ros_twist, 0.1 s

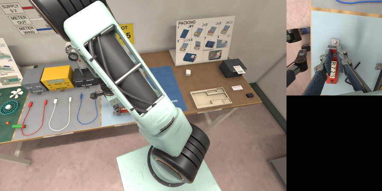R 394 122 55, 1 1 -100, 98 17 1, 15. Base. Camera -14 110 754, 52 -19 -83, -35 -94 0

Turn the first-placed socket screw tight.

twist: {linear: {x: -0.014, y: -0.005, z: 0.006}, angular: {x: -0.01, y: 0.01, z: 1.87}}
gripper: {position: 0.015}
cmd_vel: {linear: {x: 0.000, y: 0.000}, angular: {z: 0.00}}
